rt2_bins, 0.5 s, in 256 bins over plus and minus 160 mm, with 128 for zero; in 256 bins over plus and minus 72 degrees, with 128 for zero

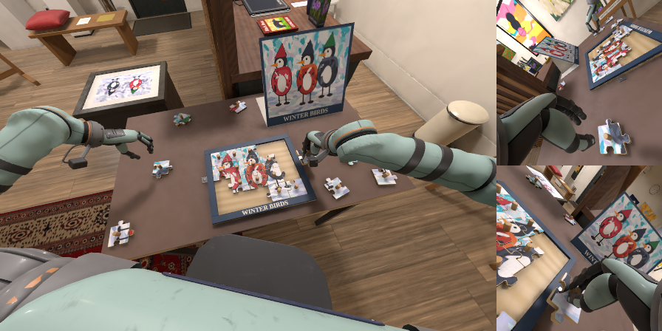R 472 -126 75, 1 0 -100, 93 36 1, 4, tips 13 31 104, 21 47 105, 6 48 105. L 368 388 112, 0 0 -100, -76 64 0, 26, tips 13 -20 105, 20 -58 106, 5 -59 106. Camera 143 -6 528, 48 12 -87, 18 -98 -4

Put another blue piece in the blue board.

0 90 163 115 128 127 126 255 128 128 128 128 128 128 128 128 128 128 128 128 128 128 128 171 128 128 128 128 128 128 128 128 128
